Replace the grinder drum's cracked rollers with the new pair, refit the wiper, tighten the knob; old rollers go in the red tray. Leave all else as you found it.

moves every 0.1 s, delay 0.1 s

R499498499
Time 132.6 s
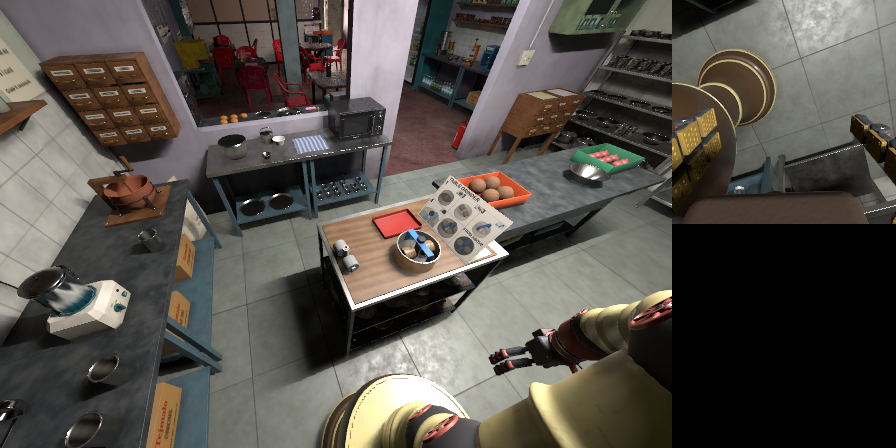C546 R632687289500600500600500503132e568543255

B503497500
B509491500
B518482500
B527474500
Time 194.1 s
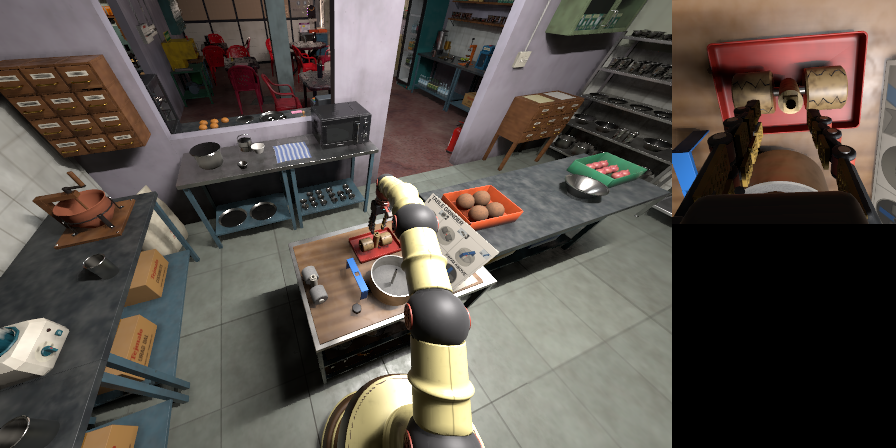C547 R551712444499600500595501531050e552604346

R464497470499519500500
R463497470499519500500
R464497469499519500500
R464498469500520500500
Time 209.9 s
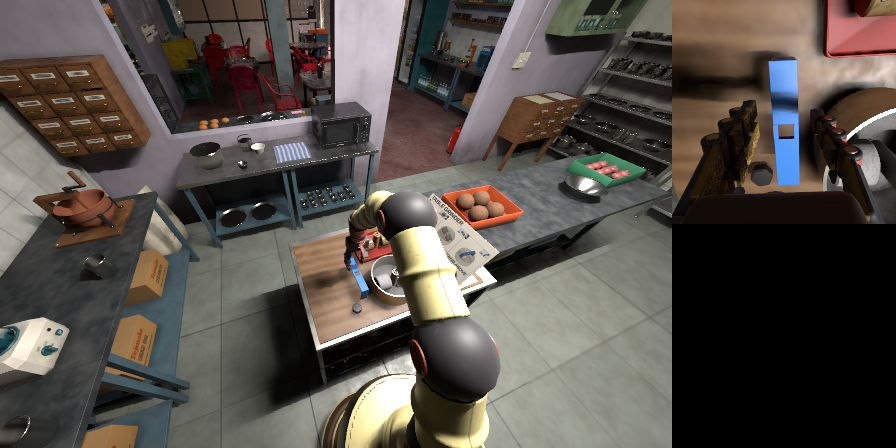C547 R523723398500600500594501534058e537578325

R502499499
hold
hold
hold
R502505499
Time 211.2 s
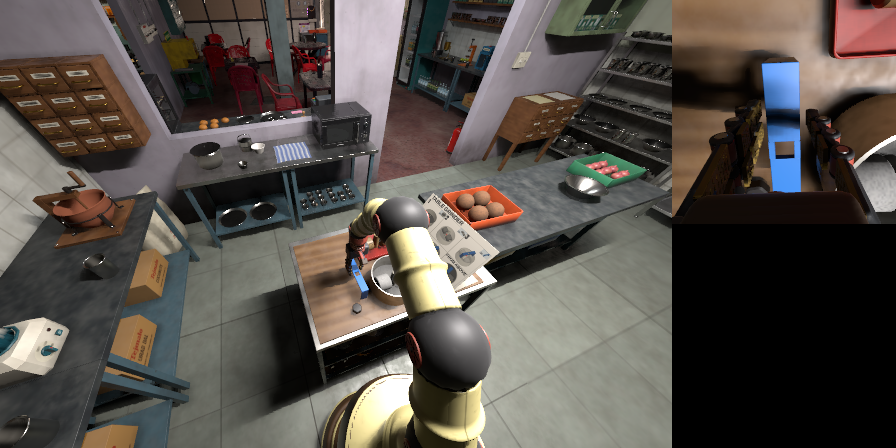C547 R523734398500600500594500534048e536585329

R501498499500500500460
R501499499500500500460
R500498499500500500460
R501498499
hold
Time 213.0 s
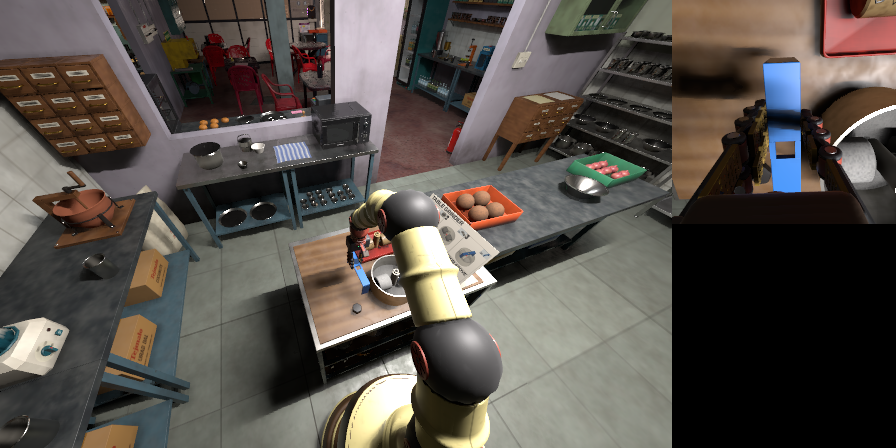C547 R523718398500600500594500534032e537577324

R513452499
R525463498
R540478496
R552487496
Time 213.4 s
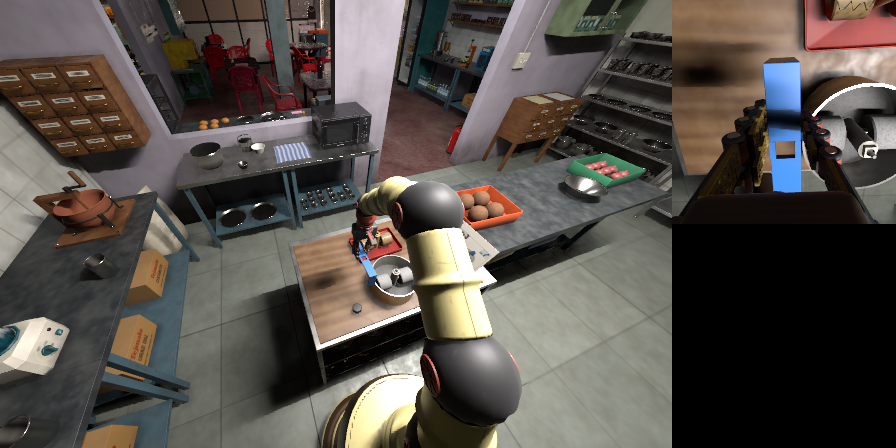C547 R530701398500600501594500534032e541566316

R557494494
R557496494
R553498494
R548500495
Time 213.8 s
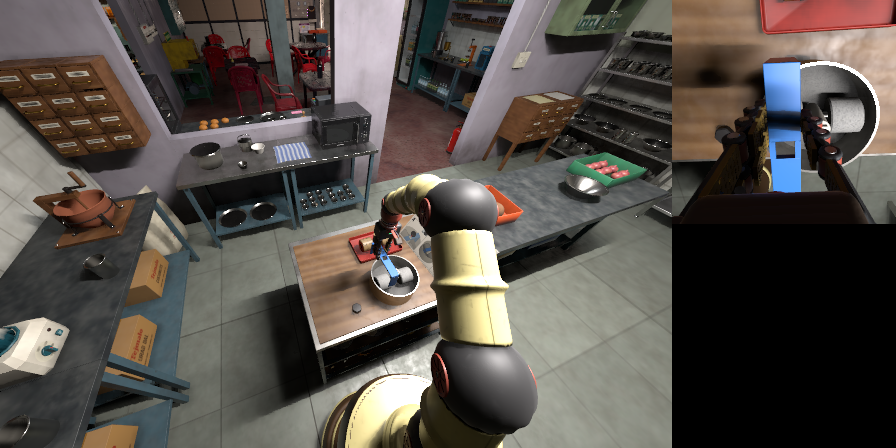C547 R552699396499600500594501534032e551564313

R536508496
R523515497
R511516499
R504511500
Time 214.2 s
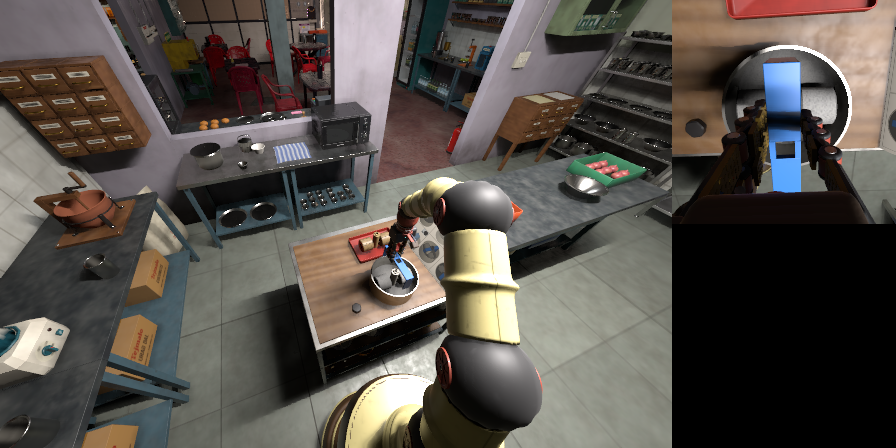C547 R566704395499600500594501534032e558566315

R500505499
hold
hold
hold
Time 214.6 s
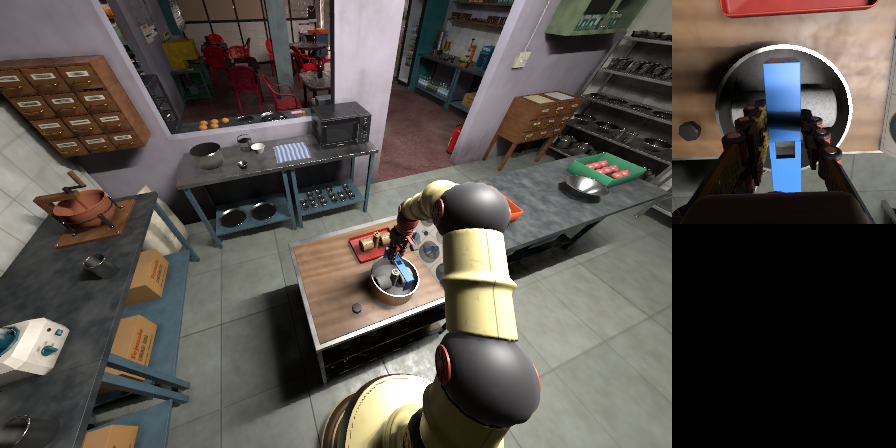C547 R566706395500600500594500534032e558567316

hold
hold
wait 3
R500505499
R500512499
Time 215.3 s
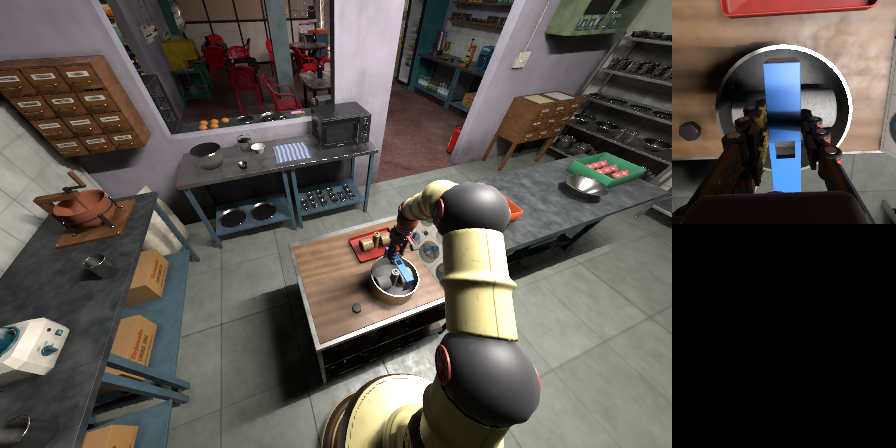C547 R566706395500600500594500534032e558567316

R500520498
R500523498500500500500
R500522498
R500517498
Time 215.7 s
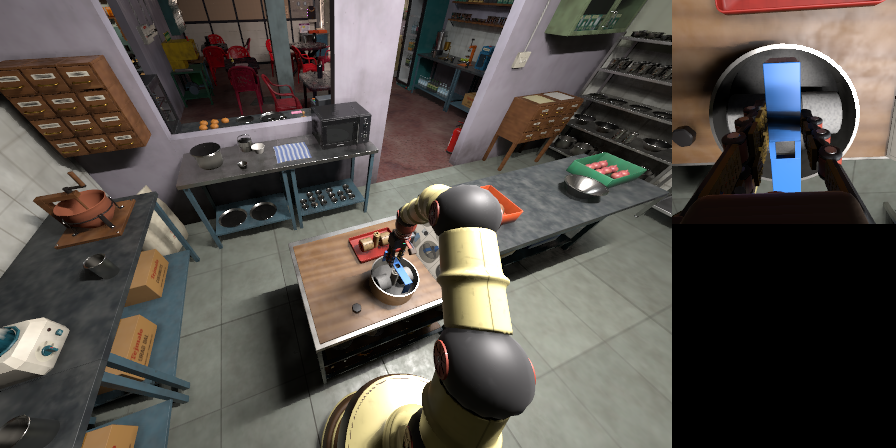C547 R566714395500600500594500534032e559571320

R500510498
R500506498
R500505499
R500505499
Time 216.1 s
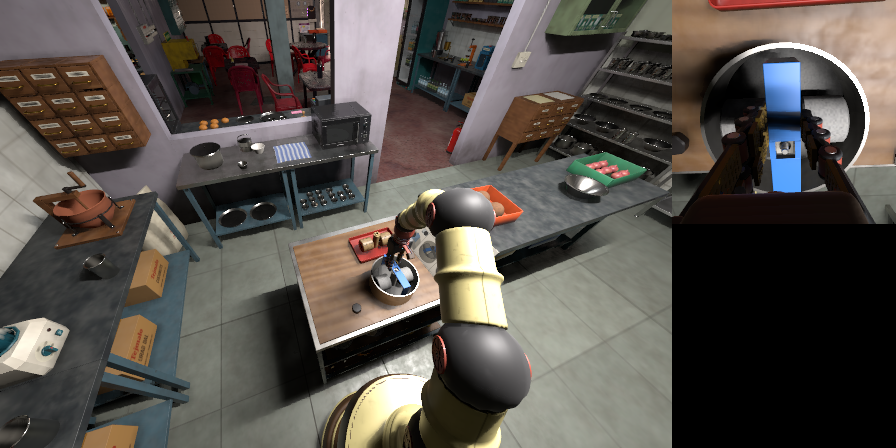C547 R566720395500600500594500534032e559575322

R500505499
R500504499
Re501510503
hold
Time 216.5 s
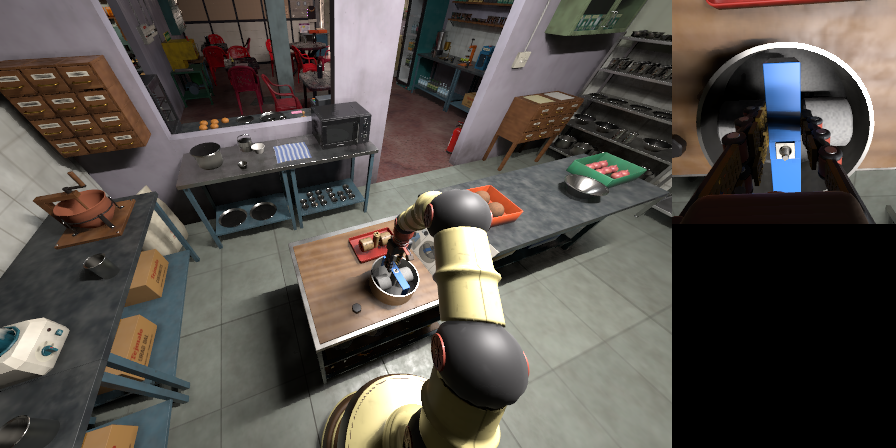C547 R566722395500600500594500534032e559576323

hold
hold
R500499499
hold
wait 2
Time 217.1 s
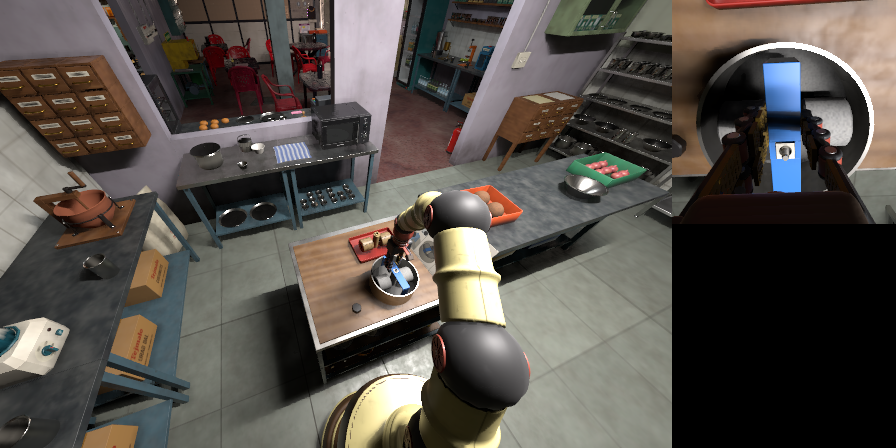C547 R566722395500600500594500534032e559577323

R500499499500500500515
R500499499500500500513
hold
hold
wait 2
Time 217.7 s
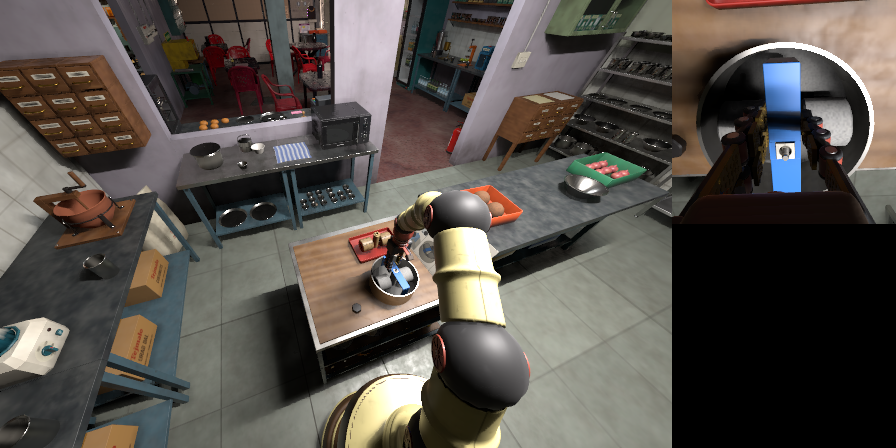C547 R566722395500600500594500534035e559577323

hold
hold
R501495499500500500518
R501488499
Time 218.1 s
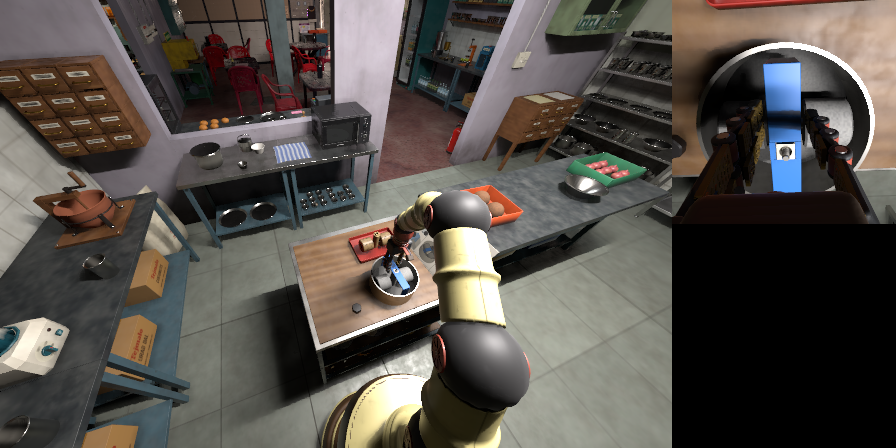C547 R566722395500600500594500534046e559577323

R500478499
R499468497
R494465493500498500500
R485474485500495500500
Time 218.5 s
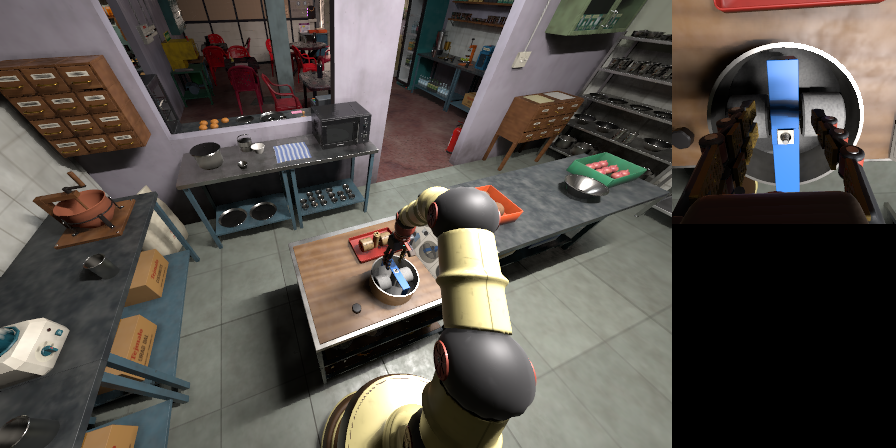C547 R565713394500600500594500534063e558572319

R474487476500492500500
R465498468500488500500
R459502463500486500500
R457504459499486501500
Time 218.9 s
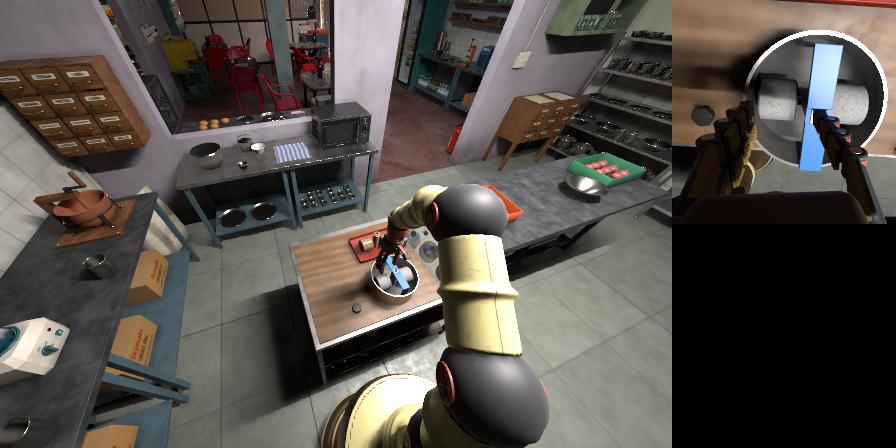C547 R554709384500600500588500547064e553564311

R457503459499486501500
R458504460500486501500
R460507462500485501500
R463515464499484501500
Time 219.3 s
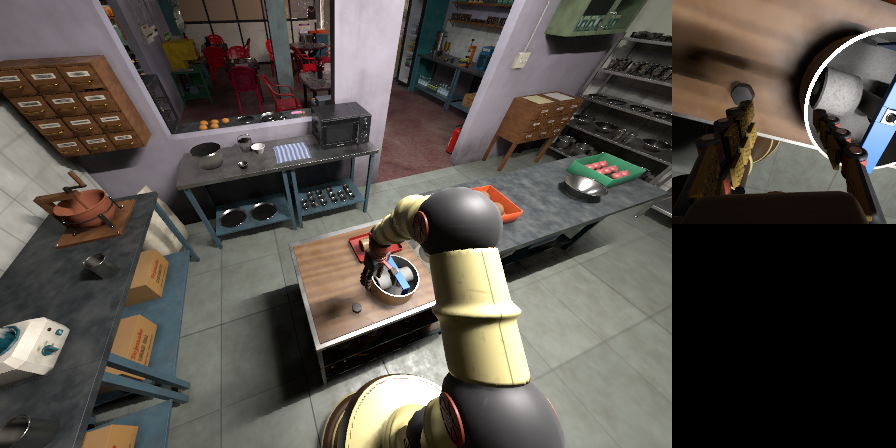C547 R537711368500600501577499564064e545560303

R469526470499484501500
R479539479499484501500
R489544488499486501500
R497540495500489501500
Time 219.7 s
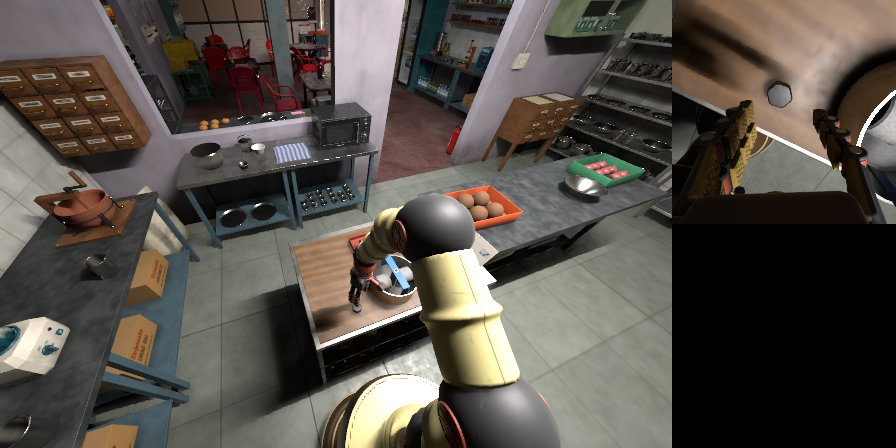C547 R525723358500600500561500580064e538563304

R501531498500492501500
R501519499501494501500
R501511498
hold
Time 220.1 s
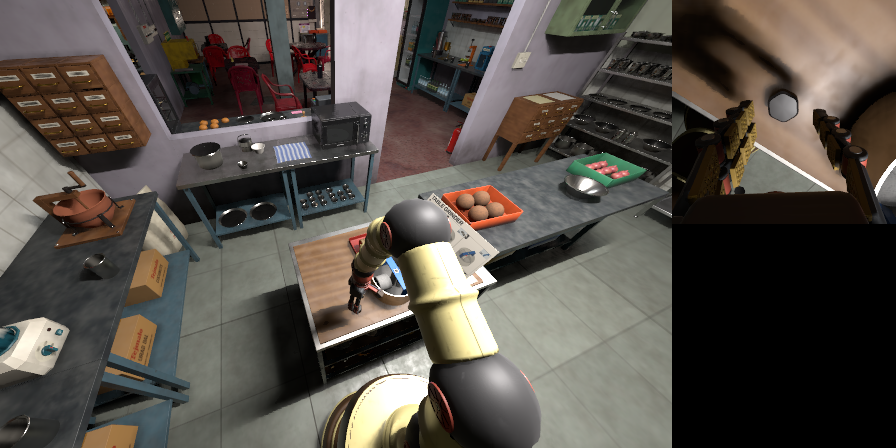C547 R525736356500600500551500586064e536572311

R501500499500500500500
hold
hold
R501507499
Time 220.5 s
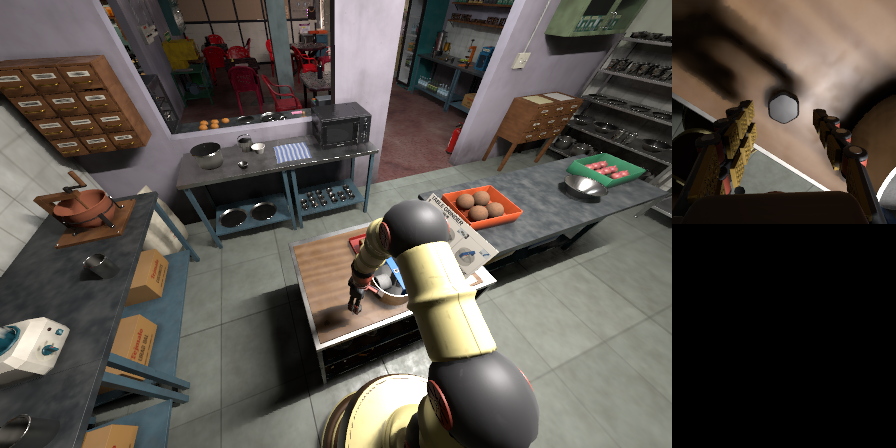C547 R525736356500600500551500586064e536573312

R501516498500500500492
R501524498
R501525500
R501520498
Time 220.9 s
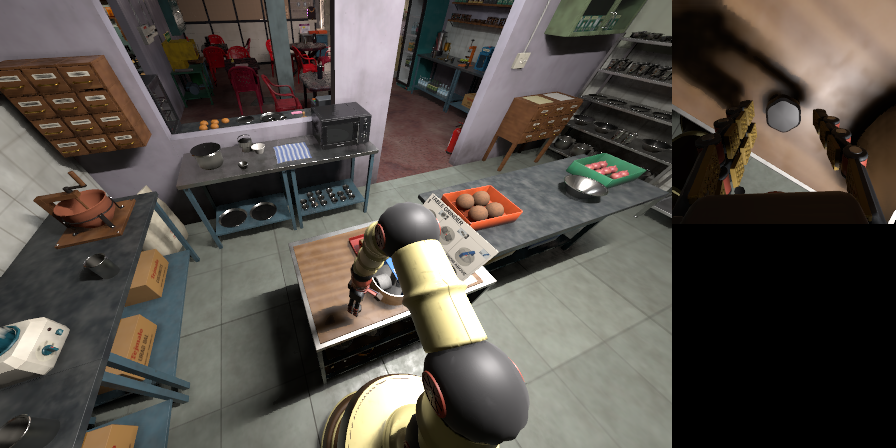C547 R525744356500600499551501586062e535577316

R501512498
R501504498
hold
R501498500
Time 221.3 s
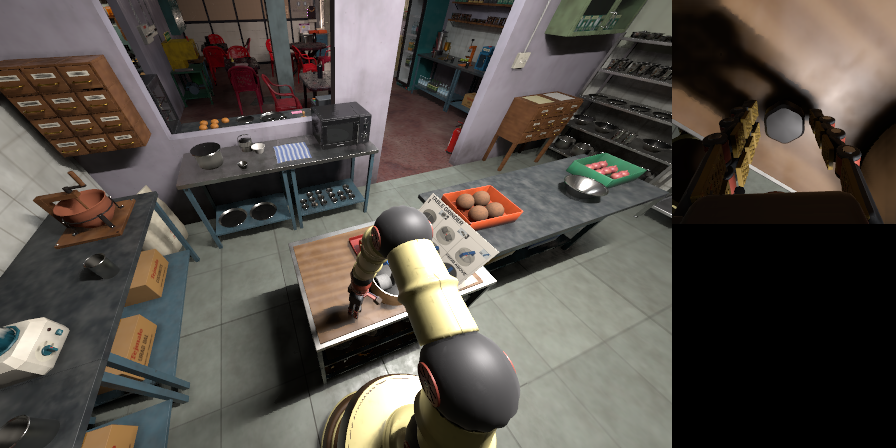C547 R525749356500600499551501586056e534582319

R501499500501500501460
R501499500500500501460
R501498499500500500460
hold
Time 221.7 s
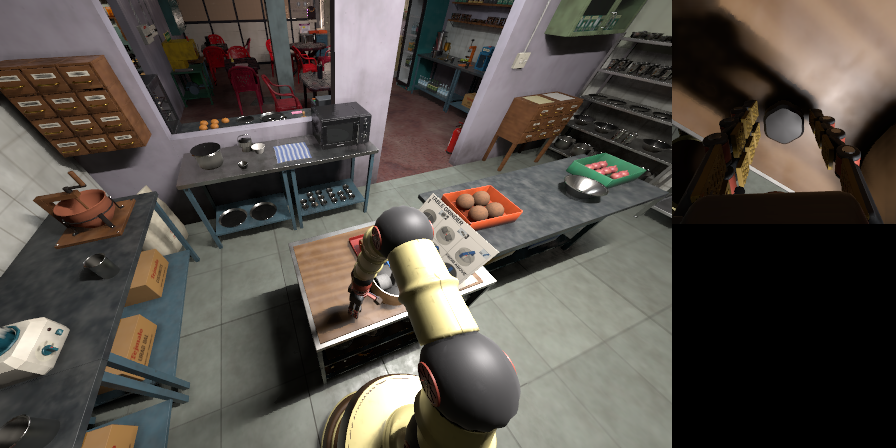C547 R525749356499600499551501586050e534582319

R501498499500500500460
R501499499500500500460
R501499499500500500490
R501499499500500500490
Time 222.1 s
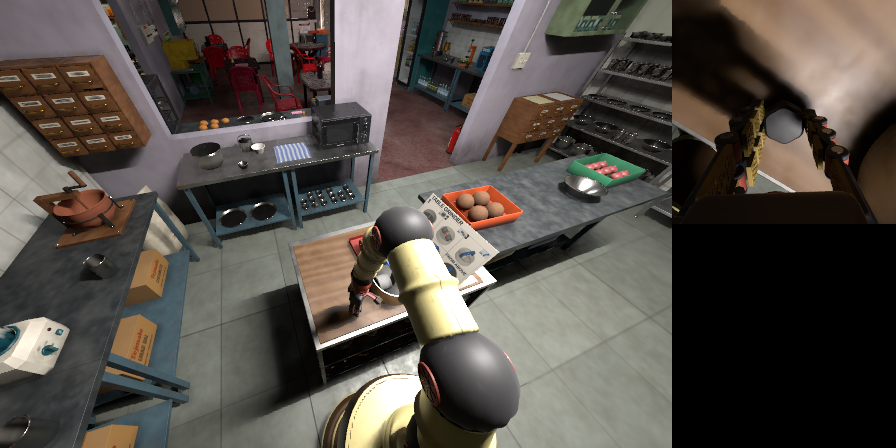C547 R525749356500600500551501586041e534582319

R501499499500500500490
hold
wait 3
R501493499
R501486499
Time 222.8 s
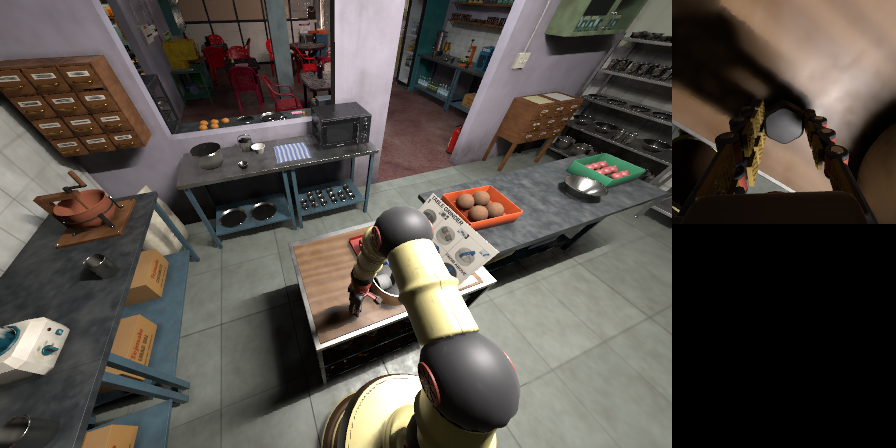C547 R525749356500600499551501586041e534582319

R501479500500497500500
R501476499500493500500
R501469499500487500500
R501462499500483500500
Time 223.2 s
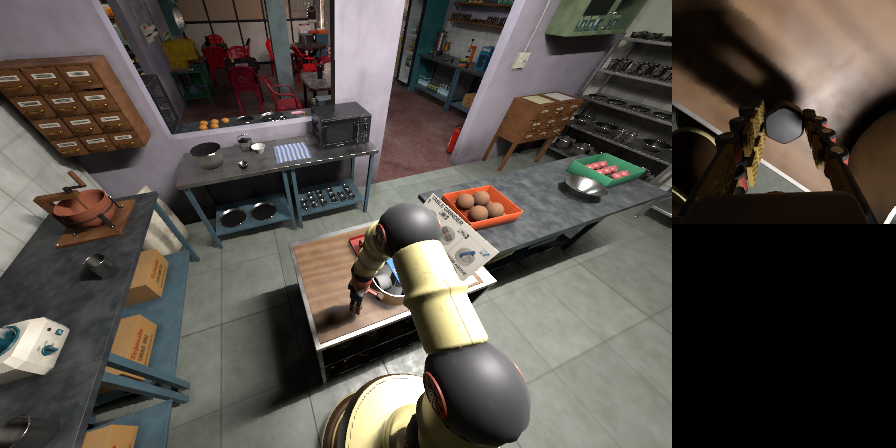C547 R525739356500600500542500591041e536574313

R501458499500481500500
R501457500500481500500
R502458500499481500500
R503460501499481500500
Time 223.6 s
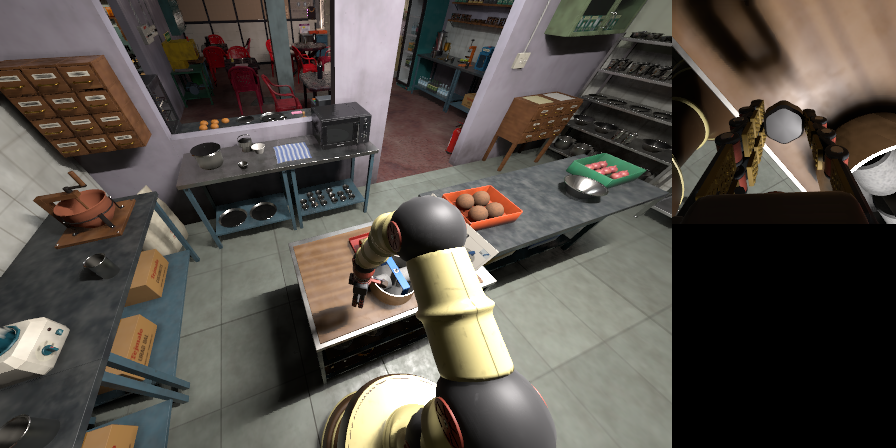C547 R525724356500600501520499598041e537565306

R508466505499481500500
R514472509500481500500
R521480514500481500500
R527486517500481500500
